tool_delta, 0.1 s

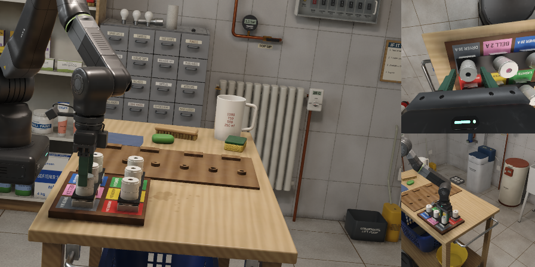R -220 508 1500, 0 100 0, 0 0 100, 58. Base. Camera 1447, 3 24 97, 99 -10 0

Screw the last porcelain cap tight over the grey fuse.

R499501477501500496500 B500500500
